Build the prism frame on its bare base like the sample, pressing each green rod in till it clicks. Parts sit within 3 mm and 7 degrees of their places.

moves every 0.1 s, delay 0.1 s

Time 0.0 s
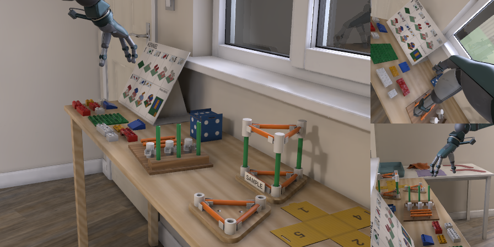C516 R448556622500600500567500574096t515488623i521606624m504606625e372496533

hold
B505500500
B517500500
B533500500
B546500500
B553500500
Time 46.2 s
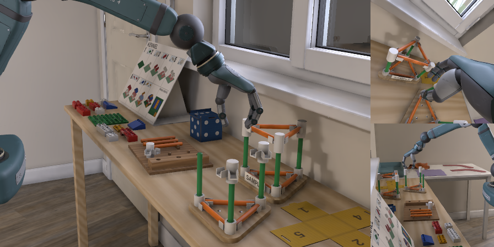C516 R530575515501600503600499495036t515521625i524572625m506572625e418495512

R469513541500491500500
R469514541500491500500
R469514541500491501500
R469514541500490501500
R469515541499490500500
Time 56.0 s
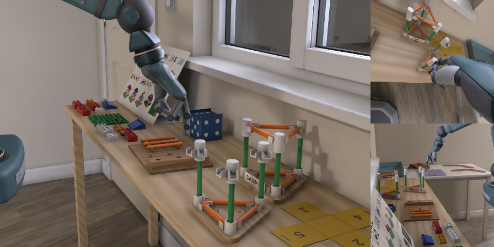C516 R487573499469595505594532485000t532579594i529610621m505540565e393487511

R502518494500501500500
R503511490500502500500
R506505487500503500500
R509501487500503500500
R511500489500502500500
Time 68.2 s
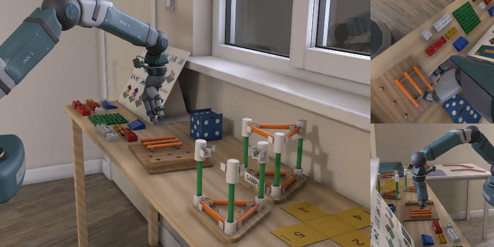C516 R480600615531580449458560568022t515521624i515573625m506543574e422515560

hold
R500500500
R499500500 B500500499
B500500498
B500500497
R500500501 B500500496
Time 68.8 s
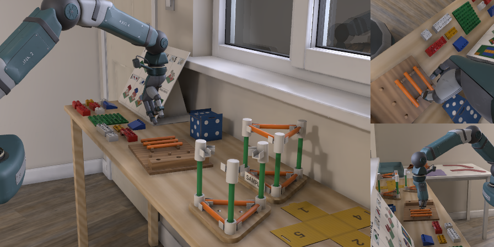C516 R480600615531580449459560568022t515521624i515573625m506543574e422515560

R499500502500499500500 B500500494
R497500503 B500500494
R496500503500499500500 B500500493
R496499504500499500500 B500500493
R495499505500499500500 B500500492
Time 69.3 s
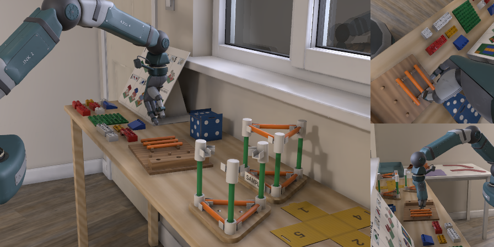C516 R481600614531580448459560569022t515521624i515573625m506543574e423515560

R495500506500499500500 B500500491
R494500506500498500500 B500500490
R494500507500498500500 B500500489
R493500508500498500500 B500500489
R492500508500498500500 B500500488
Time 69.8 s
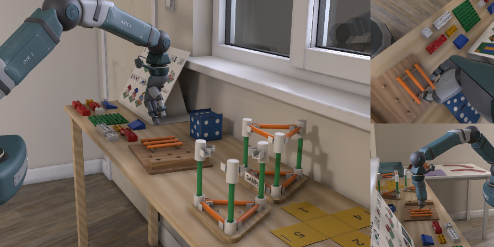C516 R482600613530580448460560569022t515521624i515573625m506543574e423515559

R492500509500498500500 B500500487
R492500509500498500500 B500500487
R491500509500498500500 B500500486
R490500511500497500500 B500500485
R490500511500497500500 B500500484
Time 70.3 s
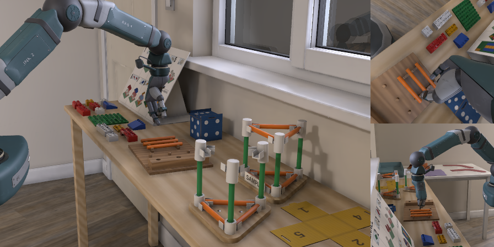C516 R482600612530580448460560569022t515521624i515573625m506543574e424516559

R490500511500497500500 B500500484
R489499512500497500500 B500500483
R488499513500497500500 B500500482
R488500513500497500500 B500500482
R487500514500496500500 B500500481
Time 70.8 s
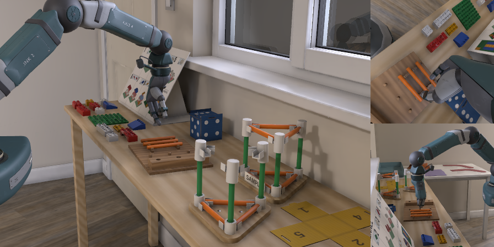C516 R483600611530580448461560569022t515521624i515573625m506543574e424516558

R487500514500496500500 B500500481
R487500514500497500500 B500500480
R486500515500497500500 B500500480
R486500516500496500500 B500500479
R486500516500496500500 B500500478
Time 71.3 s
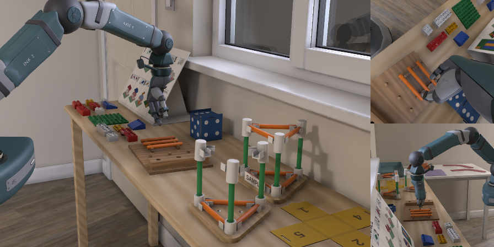C516 R483600611529580447461560570022t515521624i515573625m506543574e425517557

R485500516500496500500 B500500478
R485500517500496500500 B500500478
R484500518500495500500 B500500477
R484500517500495500500 B500500476
R484500517500496500500 B500500476
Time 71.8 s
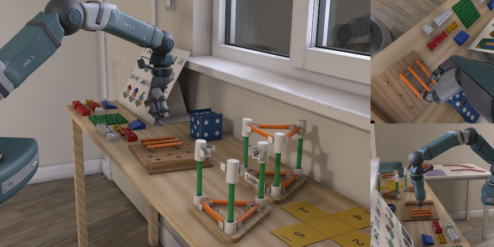C516 R484600610529580447461560570022t515521624i515573625m506543574e425518556

R484500518500496500500 B500500476
R483500520500495500500 B500500476
R483499520500495500500 B500500476
R483500519500495500500 B500500476
R482500519500495500500 B500500475
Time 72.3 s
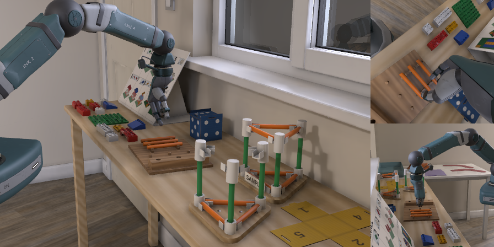C516 R485600610529580447461560570022t515521624i515573625m506543574e425519556

R482500519500495500500 B500500475
R483500519500495500500 B500500475
R483500519500496500500 B500500475
R482500520500496500500 B500500474
R482500520500495500500 B500500474
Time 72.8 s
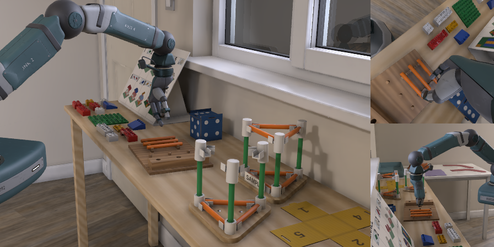C516 R485600609528580447462560570022t515521624i515573625m506543574e426520555

R482500520500495500500 B500500474
R482499521500495500500 B500500474
R482499521500495500500 B500500474
R482500521500495500500 B500500475
R481501520500495500500 B500500475
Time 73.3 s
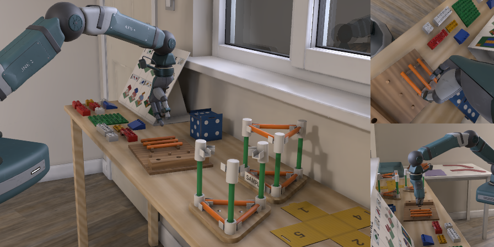C516 R485600609528580447462560570022t515521624i515573625m506543574e426522554

R481500520500495500500 B500500475
R482499520500495500500 B500500475
R483500520500495500500 B500500475
R483500520500495500500 B500500475
R482500520500495500500 B500500475
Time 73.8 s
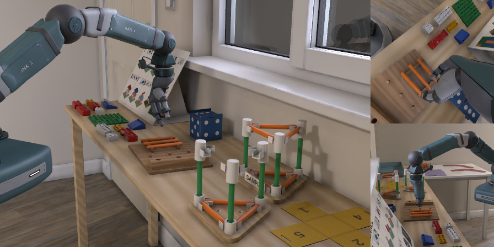C516 R485600609528580447462560570022t515521624i515573625m506543574e426523554

R482500520500495500500 B500500475
R483500520500495500500 B500500476
R483500520500495500500 B500500476
R482500519500495500500 B500500476
R482499519501496500500 B500500477
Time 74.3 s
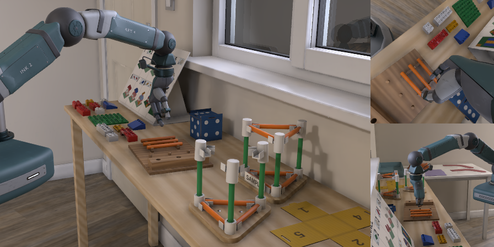C516 R485600609528580447462560570022t515521624i515573625m506543574e426525554

R483499519501496500500 B500500478
R484500519500495500500 B500500478
R484501518500495500500 B500500478
R484500517500496500500 B500500478
R484499517500496500500 B500500479
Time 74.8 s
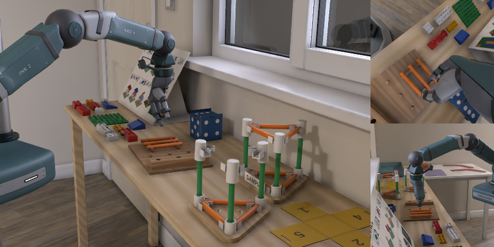C516 R485600609529580447462560570022t515521624i515573625m506543574e425526553

R485500517500496500500 B500500479
R485500517500496500500 B500500480
R486500516500496500500 B500500480
R486500516500496500500 B500500481
R486500516500496500500 B500500482
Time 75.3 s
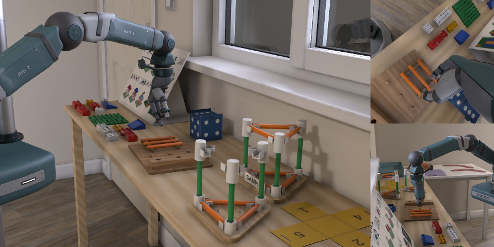C516 R485600609529580447462560570022t515521624i515573625m506543574e425528553

R486500516500496500500 B500500483
R487500515500496500500 B500500483
R487500514500497500500 B500500483
R488500513500497500500 B500500484
R488499513500497500500 B500500485
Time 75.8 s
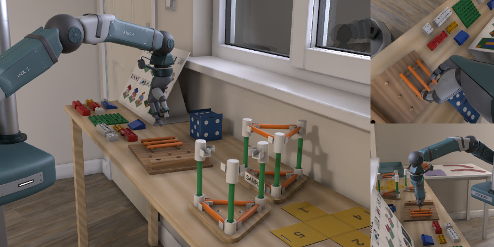C516 R484600610529580447462560570022t515521624i515573625m506543574e425529554

R488499513500497500500 B500500486
R489500512500497500500 B500500487
R490500511500497500500 B500500488
R491500511500497500500 B500500488
R491500510500497500500 B500500488
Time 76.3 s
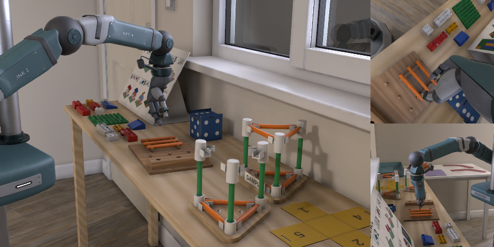C516 R484600611529580447461560570022t515521624i515573625m506543574e424530554

R491500509 B500500489
R492500509500498500500 B500500491
R492500509500498500500 B500500492
R493500508500498500500 B500500492
R493499506500498500500 B500500492
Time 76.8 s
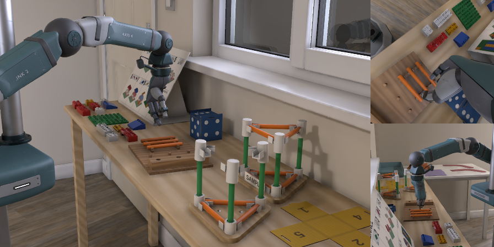C516 R483600612529580447461560569022t515521624i515573625m506543574e424531554

R494499506 B500500493
R495500506500499500500 B500500495
R495500505500498500500 B500500496
R495500505 B500500496
R496499504 B500500497
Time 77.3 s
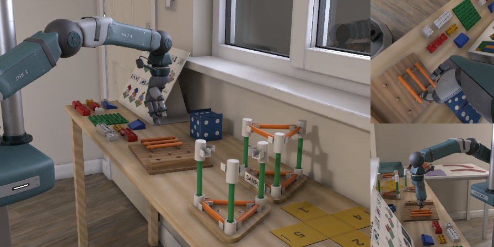C516 R482600612530580448460560569022t515521624i515573625m506543574e424532554

R498500503 B500500498
R498500502500499500500
R495500505500498500500
R493499508
R495500506 B502500501
